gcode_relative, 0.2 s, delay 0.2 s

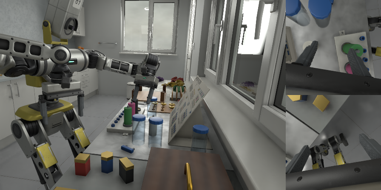R 361 -240 181, 0 0 -100, -30 -95 0, 110. L 453 137 169, -2 -42 -91, -100 3 1, 68. Base. Camera 895 -660 420, -46 85 -24, 87 49 3

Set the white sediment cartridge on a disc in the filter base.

T2 G91 G1 X17.9 Y1.8 Z-14.1 A0.2 B-0.1 C1.4 S67.6
